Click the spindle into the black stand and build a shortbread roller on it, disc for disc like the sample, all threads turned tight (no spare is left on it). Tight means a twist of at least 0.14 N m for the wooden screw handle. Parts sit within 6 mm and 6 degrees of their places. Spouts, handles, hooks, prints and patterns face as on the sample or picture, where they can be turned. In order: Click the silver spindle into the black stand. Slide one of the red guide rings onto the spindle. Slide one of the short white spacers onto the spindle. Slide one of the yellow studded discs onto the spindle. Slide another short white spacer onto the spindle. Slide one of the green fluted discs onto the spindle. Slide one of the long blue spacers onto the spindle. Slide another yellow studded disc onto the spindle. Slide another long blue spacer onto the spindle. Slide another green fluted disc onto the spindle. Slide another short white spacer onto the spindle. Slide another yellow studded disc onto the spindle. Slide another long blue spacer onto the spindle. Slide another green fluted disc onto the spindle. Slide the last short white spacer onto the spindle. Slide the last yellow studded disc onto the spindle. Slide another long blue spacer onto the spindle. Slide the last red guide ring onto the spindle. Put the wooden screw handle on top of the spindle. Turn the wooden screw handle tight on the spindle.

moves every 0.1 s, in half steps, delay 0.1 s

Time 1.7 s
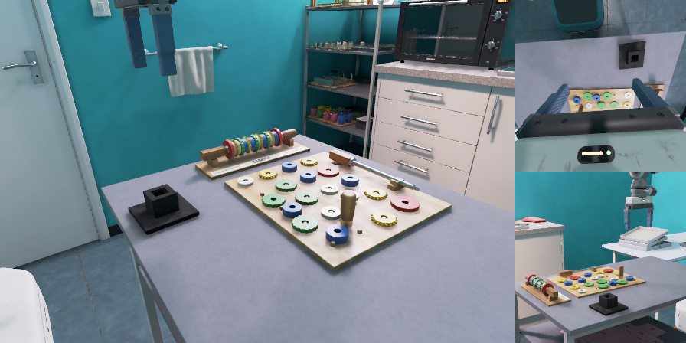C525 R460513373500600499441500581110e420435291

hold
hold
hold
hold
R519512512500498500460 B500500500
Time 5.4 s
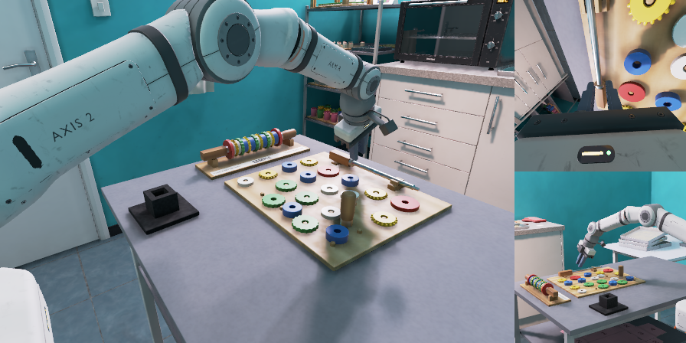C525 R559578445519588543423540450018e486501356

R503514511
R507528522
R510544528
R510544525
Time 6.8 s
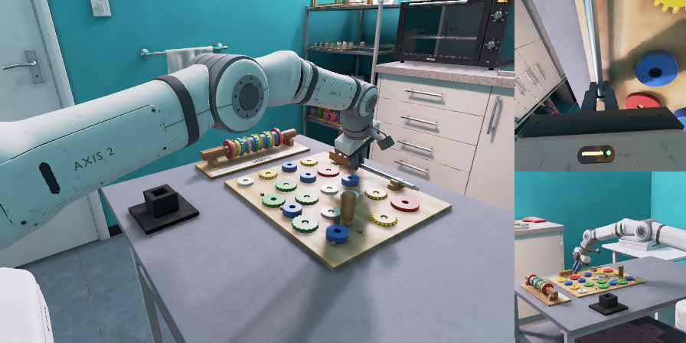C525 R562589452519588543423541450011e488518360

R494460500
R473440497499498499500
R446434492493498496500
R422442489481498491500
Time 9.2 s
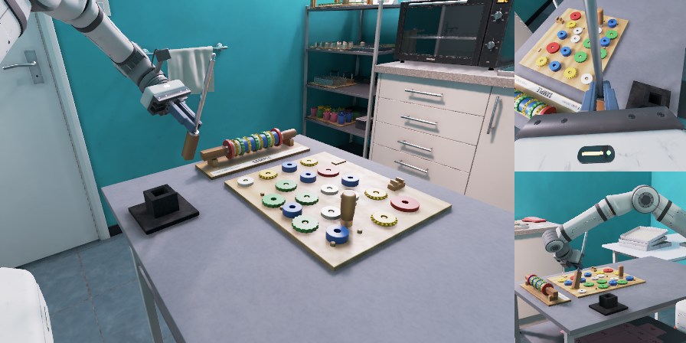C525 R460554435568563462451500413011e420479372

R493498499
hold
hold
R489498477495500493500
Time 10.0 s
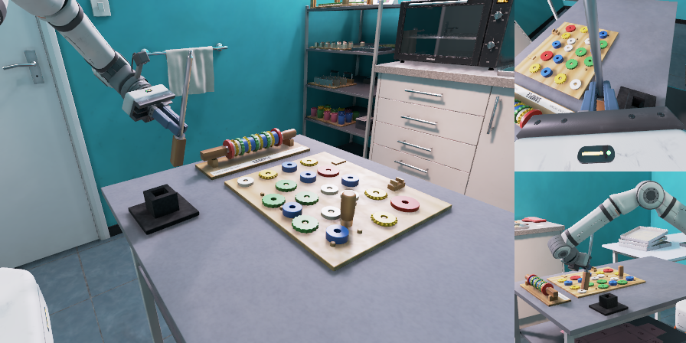C525 R453552424575552459452500413011e416475369

R456494412480502466500
R461504424484502472500
R470516441488502481500
R483524466492502490500
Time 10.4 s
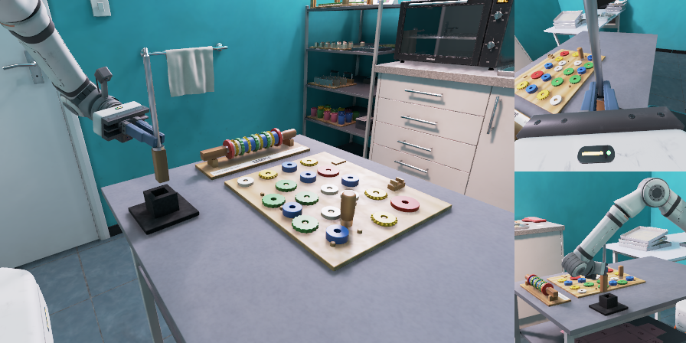C525 R445552407584529454452501412011e408472367

R492530488
R500530500
R501528501
R501526499
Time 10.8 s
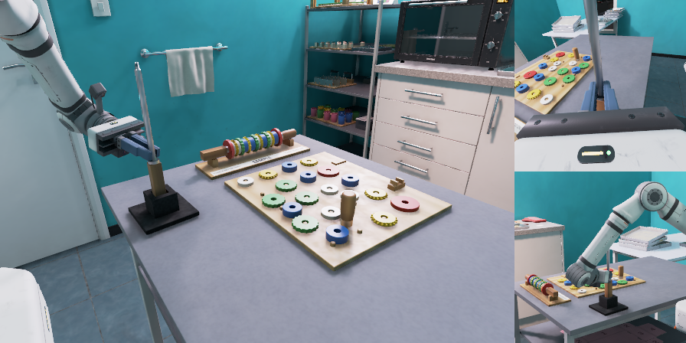C525 R444558405584526453451500413011e406475369

R500524500
R500524500
R500526500
R500524500
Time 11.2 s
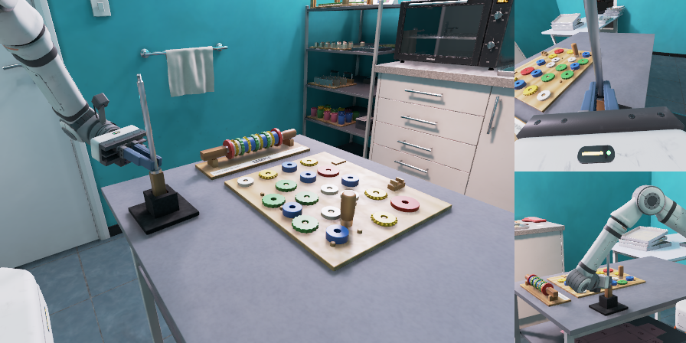C525 R444564405584526453451500413011e406479371

R500522500
R500520500
R499516499
R500520500
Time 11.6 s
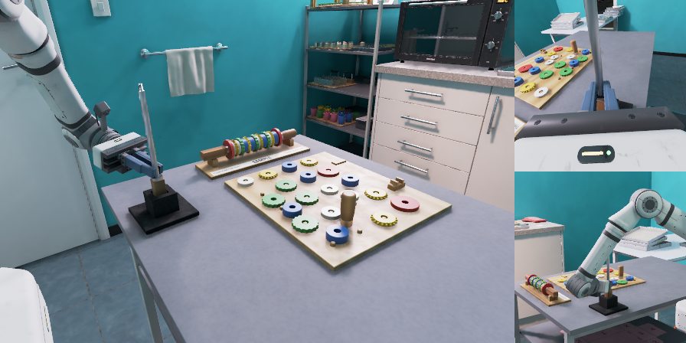C525 R444567405585525453451501413011e405482373

R501524499
hold
hold
R501512499
R501508499
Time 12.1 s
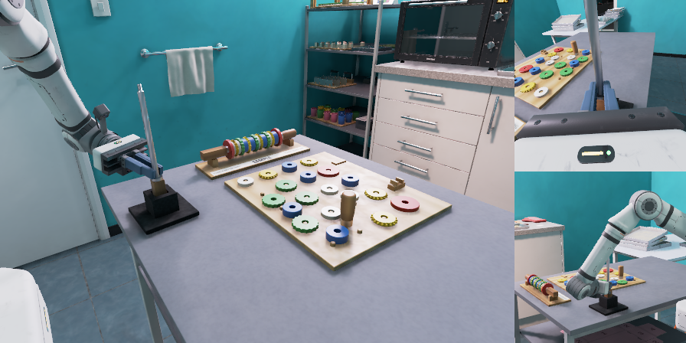C525 R444568405585524453451501413011e405483374

R500502497
R500496497
hold
hold
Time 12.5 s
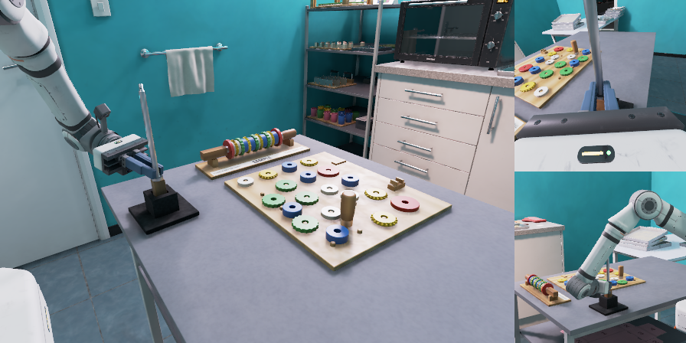C525 R444568405585525453451500413011e405482373

hold
R500500497500500500519
hold
hold
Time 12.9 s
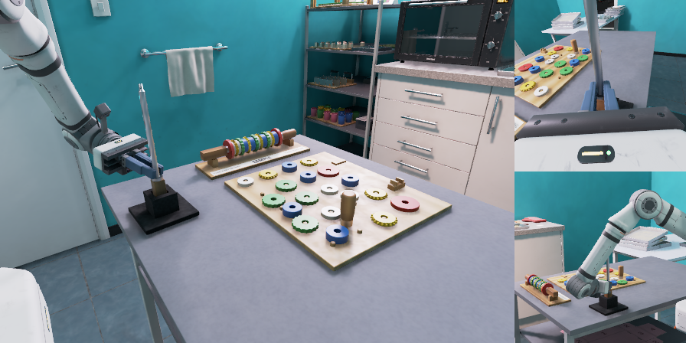C525 R444568405585525453451500413012e405482373

hold
hold
hold
R496498502501500501537
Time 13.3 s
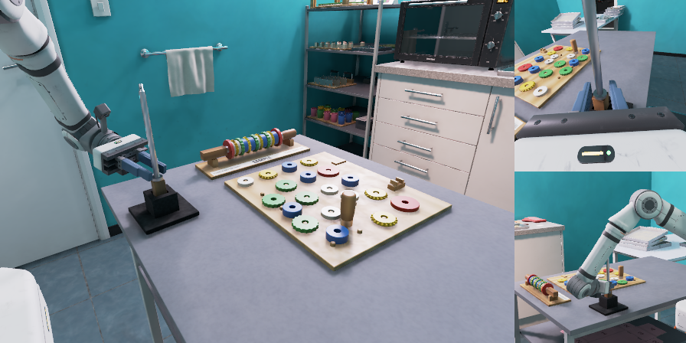C525 R444568405585525453451500413030e405482373

R482492511
R466484520500500500500
R454476534
R456474543500500503500
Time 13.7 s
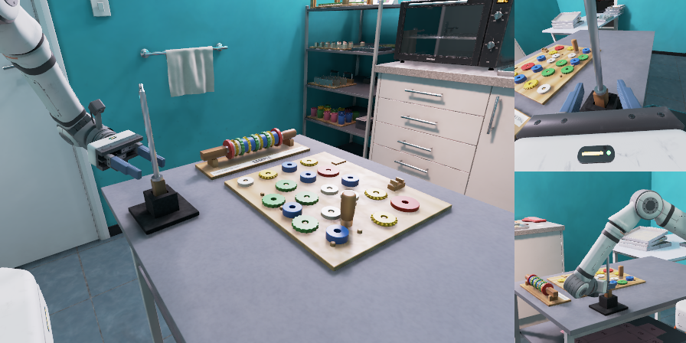C525 R439566407584526453451500413061e403482373

R491482551502500507500
R536494556501500511500
R574506553501500514500
R592514548502498518500
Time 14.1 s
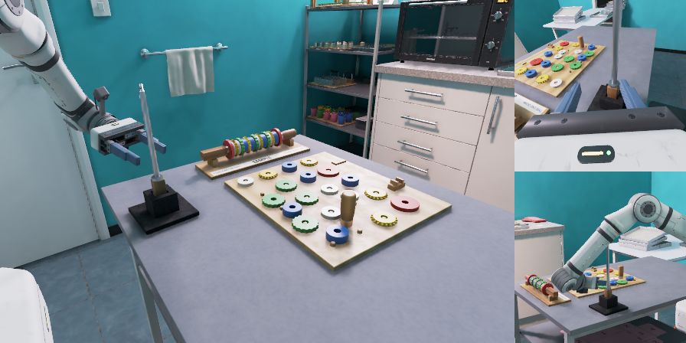C525 R440563418583531453451497413067e403485375

R600518544504498522500
R603518544504496522500
R601520543505494521500
R603520541507494519500
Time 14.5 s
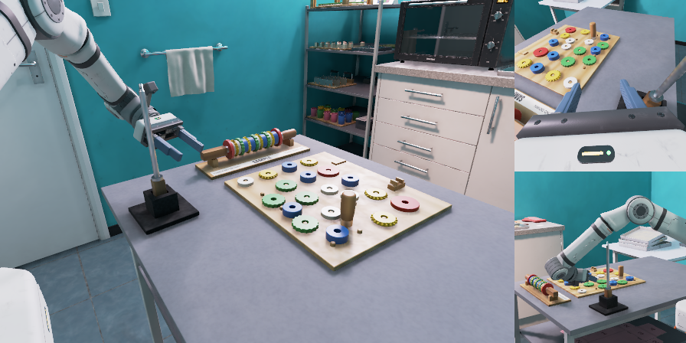C525 R460567428577544455453492412067e416488378

R603520541507492519500
R604520540507492519500
R602518536508490518500
R604518534509488517500
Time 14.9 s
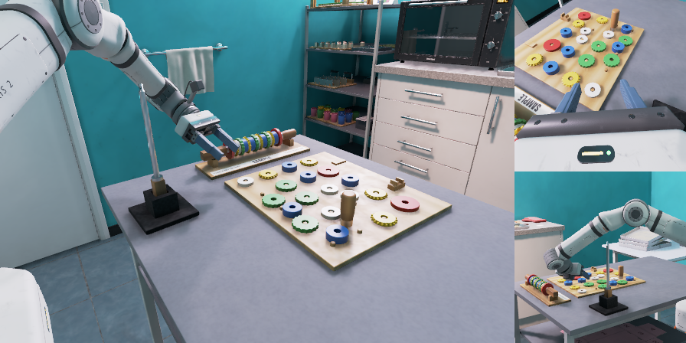C525 R481571437572557460458489410067e429492379

R605518533511486515500
R606520531511484512500
R608518527512484511500
R609516525512482508500
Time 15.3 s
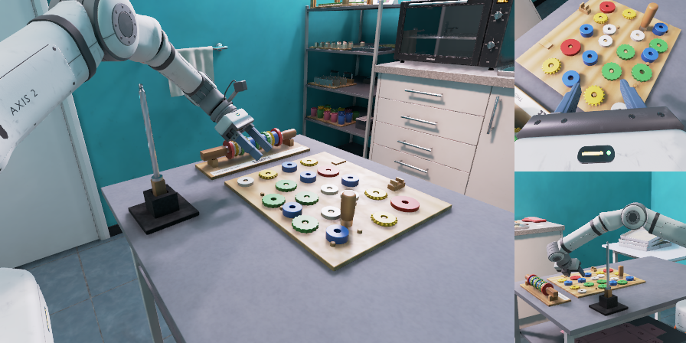C525 R503575444569566471468491406067e441496379

R610516521512480505500
R609516517511480502500
R607514510510482501500
R601514505507486498500
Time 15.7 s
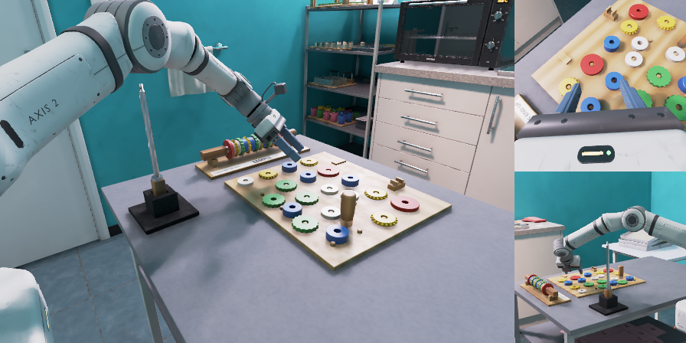C525 R526578448569571485481498402067e453501377

R578510503504492498500
R550506499
R523500499
hold
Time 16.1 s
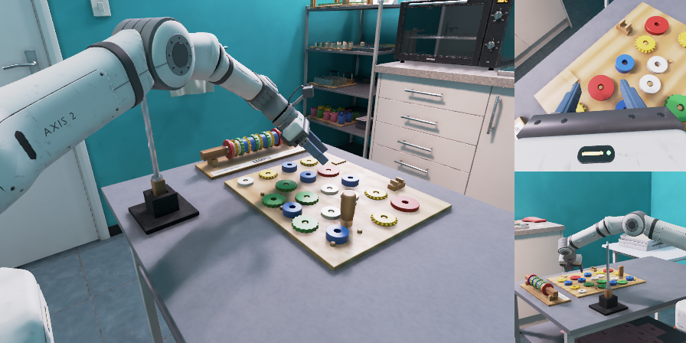C525 R540580448570571490485500401067e461507376

R500500500
R500500500
R501502499
R508512500
R515524498
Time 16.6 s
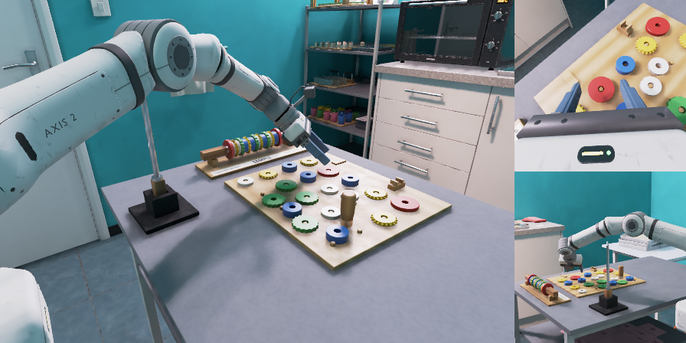C525 R541581448570571490486500401067e462507375

R515534498
R510538498500498500500
R504530498
R501520499500500500460
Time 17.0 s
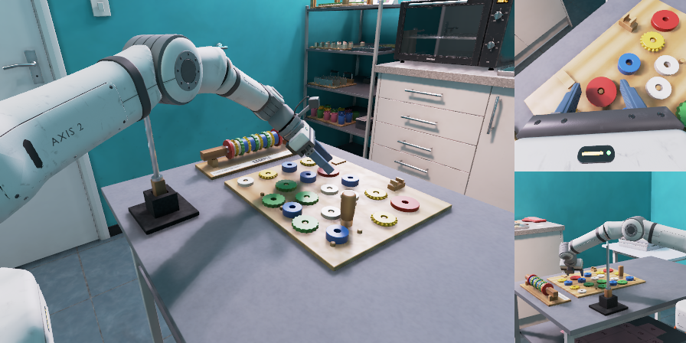C525 R544588448570571490486500401067e464512376

R501508501500500500460
R501502501500500500460
R501500499500500500460
R501500499500500500460
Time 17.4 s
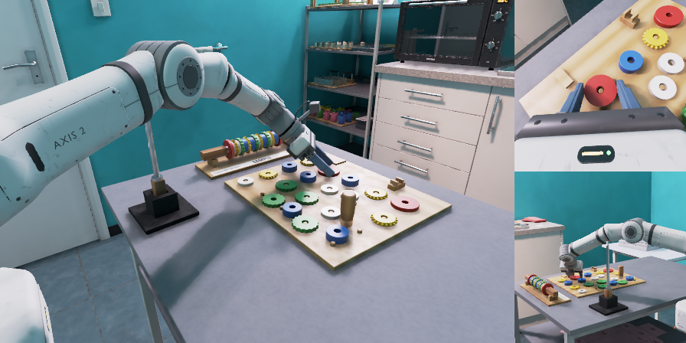C525 R544589448570571490486500401055e464514376

R500500500500500500490
R500500500500500500490
R500500500500500500490
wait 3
R499476499
R494448497
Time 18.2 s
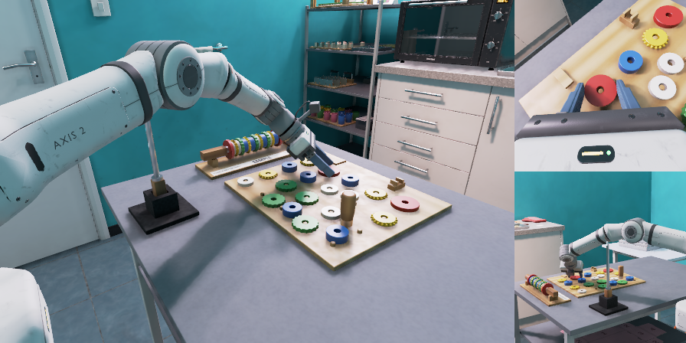C525 R544589448570571490486500401055e464514376

R477418490500502500500
R455408481500506500500
R439406475500510500500
R432410471500512500500
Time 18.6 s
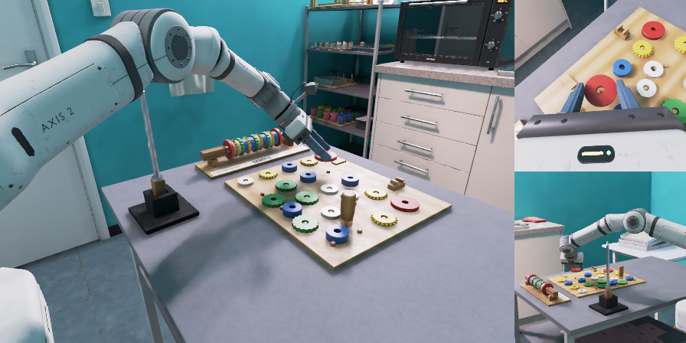C525 R540575446570571489485500401055e461501374

R428416470500512500500
R425420467499514501500
R423422466499514501500
R422422467499514501500
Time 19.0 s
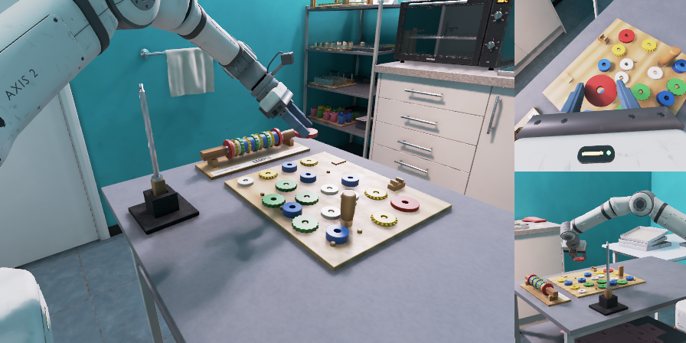C525 R525558440569571484477500403055e452484369

R420422466500514500500
R420422466500514500500
R420424466500514500500
R419424467499514501500
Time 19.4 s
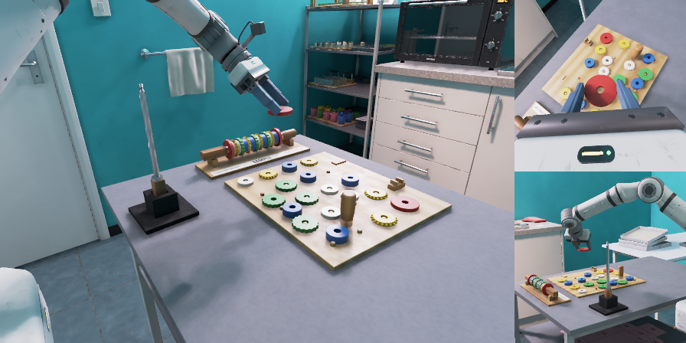C525 R507540432567571477467501406055e441468360

R416430465499514501500
R412436464499514501500
R406444461500514500500
R402452460500514500500
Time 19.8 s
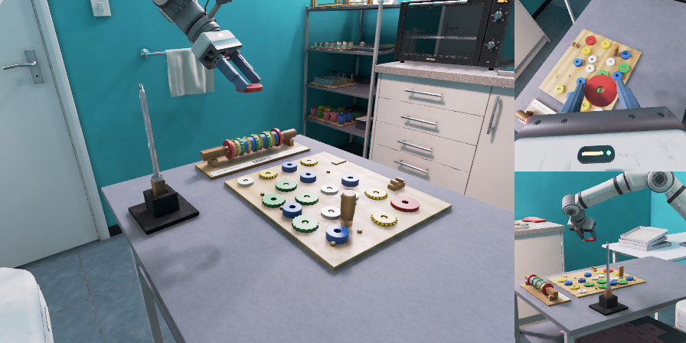C525 R492527425565571471459500409055e434461354

R399460460499514501500
R397470459499516501500
R394482459499516501500
R393490457500514500500
